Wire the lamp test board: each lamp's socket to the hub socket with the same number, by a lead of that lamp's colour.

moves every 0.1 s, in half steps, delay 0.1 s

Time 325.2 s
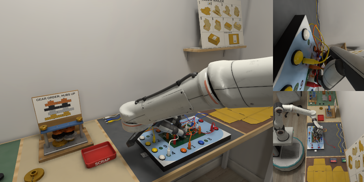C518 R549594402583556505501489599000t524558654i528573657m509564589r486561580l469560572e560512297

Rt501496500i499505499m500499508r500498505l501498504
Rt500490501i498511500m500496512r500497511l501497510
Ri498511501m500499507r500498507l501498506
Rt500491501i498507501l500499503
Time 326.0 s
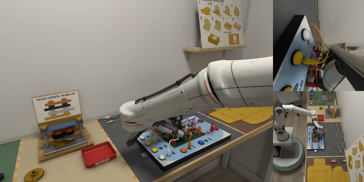C518 R549594403583556505501489599004t523548654i525585657m509561602r486557591l469556582e560512297

R501498498t503497502
R496494498l500499502
R489486499
R482466500t501500501
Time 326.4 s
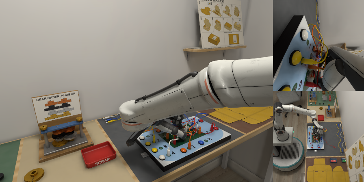C518 R548593402583556505501489599007t525545655i525586657m509561605r486557594l470556584e560512297

R480446499501502503500t501498500i500502500
R487432500499510511500t499500500
R496428503499516520500t499500499
R503438511501520523500
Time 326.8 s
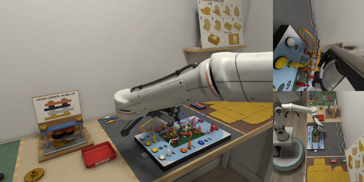C518 R544583402581559503505489599009t526544656i525587657m509561605r486557594l469555585e560512296

R507450517501522525500t499501499
R509468527501524523500
R510478537505524525500
R510486541506524523500
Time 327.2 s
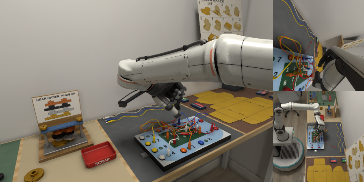C518 R544573405568573491523491597008t525545655i525587657m509562605r486557594l469555585e560512298

R511486540506522523500
R509488539509522522500
R510488537510524523500
R510488537511524522500
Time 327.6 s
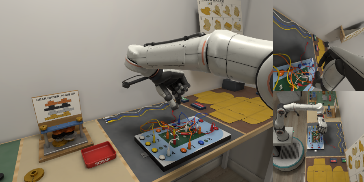C518 R545571414551585484542492591008t524545654i525587657m509562605r486557594l469555585e558514305

R510490537511522522500
R509494539513522523500
R510494537516522522500
R510498537517524520500
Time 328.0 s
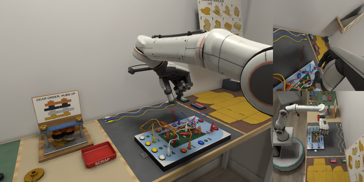C518 R546570423532593484559494581008t524545654i525587657m509562605r486557594l469555585e557516312

R510500537517524520500
R508506536517524520500
R508508536518524518500
R508510536519524516500
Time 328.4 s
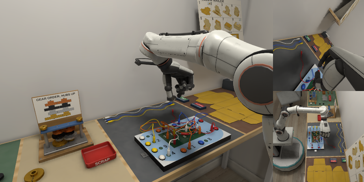C518 R547571431515598491573495568008t524545654i525587657m509562605r486557594l469555585e558518317

R508514533519524516500
R508516536521524516500
R508520536522524514500
R507522535522524514500
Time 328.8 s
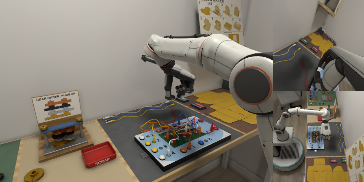C518 R548574440502600503585496552008t524545654i525587657m509562605r486557594l469555585e558520321

R507522535523524512500
R507524535523524512500
R505528534524524510500
R507528535525526508500
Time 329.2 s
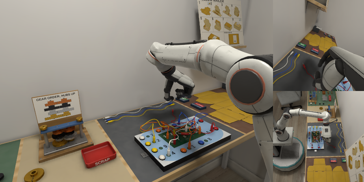C518 R549580450495598520594497535008t524545654i525587657m509562605r486557594l469555585e558521323

R505526534525526508500
R505528530525524508500
R503534524526524507500
R502540514525524504500
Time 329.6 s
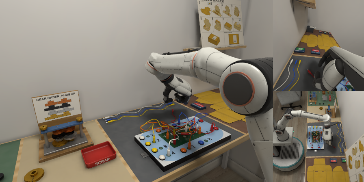C518 R550586458495592539599499516008t524545654i525587657m509562605r486557594l469555585e557523327

R500542504521524502500
R498532499517518502500
R499520497511510501500
R502510496504506500500
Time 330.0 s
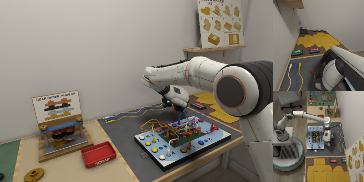C518 R550594461500584554600500500008t524545654i525587657m509562605r486557594l469555585e554525328

hold
R501496498500500500500
hold
hold
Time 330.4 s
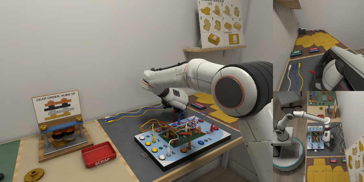C518 R550596461502583556600500497008t524545654i525587657m509562605r486557594l469555585e554525329

hold
R502502510
R503506520
R505516530
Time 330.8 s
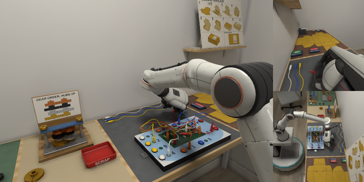C518 R550596463502583556600500497008t524545654i525587657m509562605r486557594l469555585e554525329

R505522530
R502530517502502501500
R502532505
R500528500
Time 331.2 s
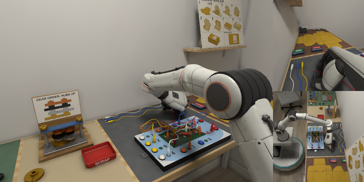C518 R551602468502583556600500496008t524545654i525587657m509562605r486557594l469555585e553530335

R501520498
R499510497
hold
Ri499501500
Rt500505500i500496500
hold
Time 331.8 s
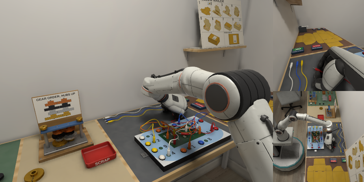C518 R551605468502583556600500496008t525545654i525587656m509562605r486557594l469555585e552530336

hold
Rt499503501i500496501
Ri500496501
Rt499502500i500496500
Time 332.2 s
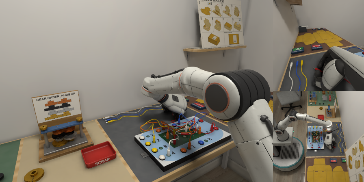C518 R551605468502583556600500496001t525550654i526584656m509561605r486557594l469555585e552530336

Rt499504500i501495500
Ri501495500
Rt499504500
Rt499500499i500499499r500500499l501500499
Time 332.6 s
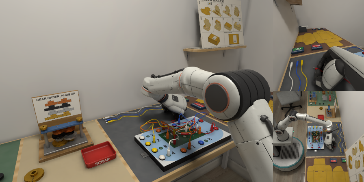C518 R551605468502583556600500496000t526552655i526578657m509561605r486557594l469555585e552530336

Rt499502498i500498498m500500498r500500497l501501497
Rm500500495r500500496l501501496
Rt499504499i500497499r500500496
Rm500500495r500500496l500500496
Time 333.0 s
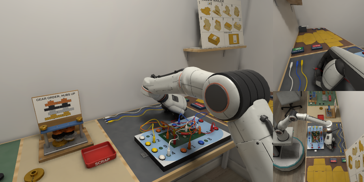C518 R551605468502583556600500496000t525553654i526578656m509562603r486557591l470556582e552530336

Rm500500496r500500496l500501497
hold
Rt500503499m500501497r500501497l500501498
hold
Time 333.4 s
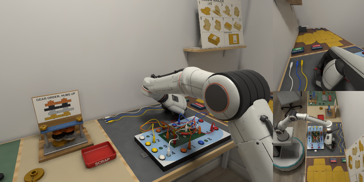C518 R551605468502583556600500496000t525553654i526578656m509562597r486558586l470557578e552530336

hold
R501496498496496500500
R501486498494494499500
R500468496488488498500r499501499
R496450491480480499500m500500498r499501498l501500499
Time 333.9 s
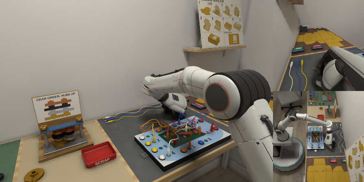C518 R551604468501584554600500498000t525553654i526577656m509563595r486558585l469557577e553530335

R492444485479476498500
R489448478478474495500t500502499m500500499r500501499
R483450476476472494500
R483452476478472495500
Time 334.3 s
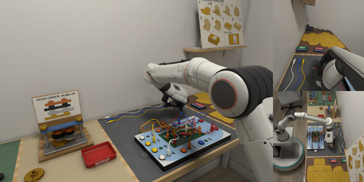C518 R548594464495592539599499516000t525553654i526577656m510563594r486559584l470558576e555528333

R485452477479472493500
R485452477478472491500m500500501r500500501
R482450477479474489500t500503499
R483452476479474489500
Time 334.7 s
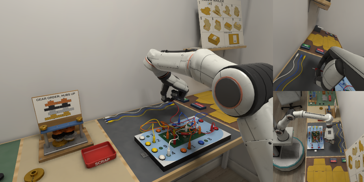C518 R545584458494597521593498536000t525553654i526577656m510563594r486559584l470558576e555526331

R483452476479472489500
R486454475480474487500i501497499m500500499r499501498l500501499
R489452474480474483500m500500498
R490452472480474483500l500501498
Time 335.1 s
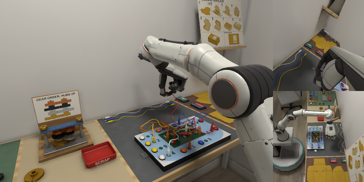C518 R541574452500600505584497554000t525553654i526577657m510563594r486559584l470558576e553527332

R491452473480476483500t500504499i500496498m500501497r500501498
R496454473481476481500t501505498r500501497l500500498
R498454470482476479500i501495497m500501497
R500454469482478479500t501506497r500501498l500501499
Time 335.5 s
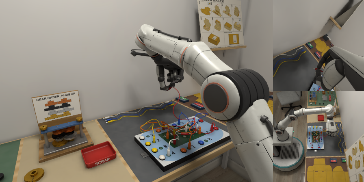C518 R540563446515599491571496570000t525553655i526577657m510564591r486560581l469559574e550530334

R503454468482478477500i501494497
R503454468483478476500
R507452465485480477500t501505498i501495498
R509454464484480474500t501506497i501494497
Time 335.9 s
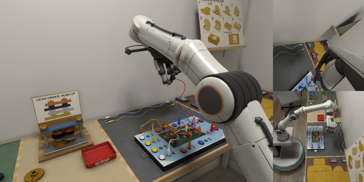C518 R541552439533593483558495582000t525553655i526577657m510564589r486561580l468560573e547531334

R512452463485480472500t501505498i501495498l501500499
R512454463487482473500t501506498i501494497
R516454461488482471500i501495497
R519456463489482469500t501506497i501495497
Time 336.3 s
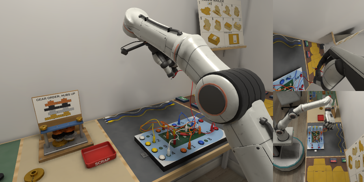C518 R544541431553582480543494590000t525553655i526577657m510564589r486561579l469560572e546528329

R520454461491484470500
R520454461491484470500t501505498i501496498
R521454459492484471500i501495497
R521456459493484469500t500504498i500497498l501500501
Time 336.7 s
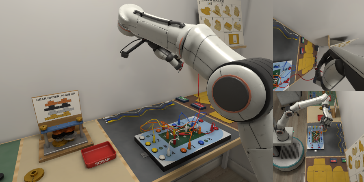C518 R549531423573566483529493595000t525553655i526577657m510564589r486561579l469560572e549522320

R521454459493484469500i500496498m500500501r500500501l501499501
R521454459496484469500t501505498
R520458461497486471500i501495497
R519460463498486474500t501506497m500500499r499500499
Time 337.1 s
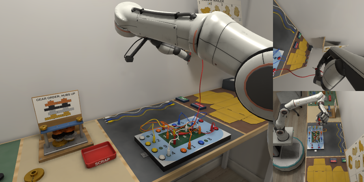C518 R554520415588546491515491599000t525553655i526577657m510564590r486561580l469559573e554515307

R514470473499490479500i501494497l500501500
R511480483500494487500t501504498i501496498
R506492492t501505498
Rt500503498i500497498m499500501l501500500
